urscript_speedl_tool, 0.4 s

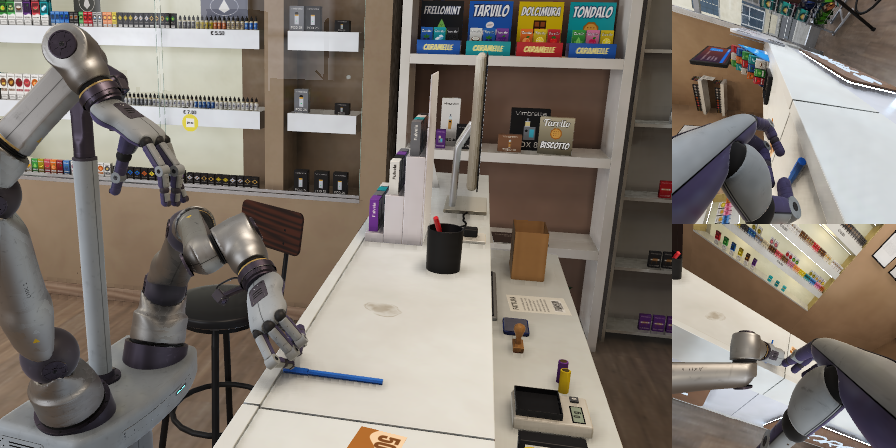R -302 243 1063, 0 100 0, 92 0 -40, 106, tips 16 -12 136, 28 115 137, 5 116 138, -18 116 134. L -42 495 966, 66 74 -13, 9 10 99, 11, tips 17 -28 113, 25 -74 114, 5 -36 99, -11 -31 88. Camera 516, 1 26 96, 100 -2 0

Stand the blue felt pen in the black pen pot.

speedl(in_tool([0.000, 0.000, 0.000, 0.00, 0.00, 0.00]), a=5) # right
rq_move(0) # right
set_thumb([0.000, 0.000, 0.000]) # right
set_index([0.000, 0.000, 0.000]) # right
set_middle([0.000, 0.000, 0.000]) # right
set_ring([0.000, 0.000, 0.000]) # right
speedl(in_tool([0.029, 0.004, 0.034, 0.00, 0.00, 0.00]), a=5) # left
rq_move(252) # left
set_thumb([0.000, -0.010, 0.000]) # left
set_index([-0.001, 0.017, 0.000]) # left
set_middle([0.000, 0.000, 0.000]) # left
set_ring([0.000, 0.000, 0.000]) # left
